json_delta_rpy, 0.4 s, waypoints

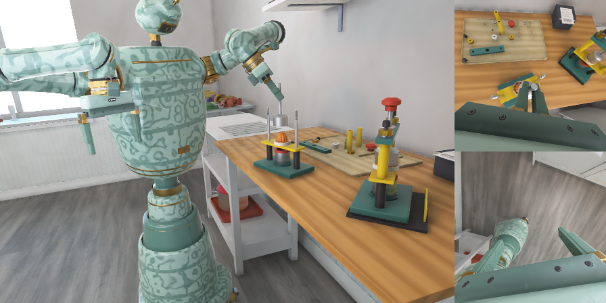R 326 -335 1080, 1 0 -100, 0 -100 0, 110. L 480 157 1137, 43 38 -82, 67 -75 0, 9. Base. Camera 1011 -642 1241, -67 68 -28, 73 68 -7

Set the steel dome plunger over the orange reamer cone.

{"right": {"position": {"x": 0.1, "y": 0.2, "z": 0.0}, "rotation": {"roll": 0.1, "pitch": 0.0, "yaw": 0.0}}, "left": {"position": {"x": 0.9, "y": -24.6, "z": -11.7}, "rotation": {"roll": -0.2, "pitch": -0.4, "yaw": -2.5}, "grip": 0.00}, "base": {"forward": 0.0, "left": -0.1, "turn_left": 0.0}}
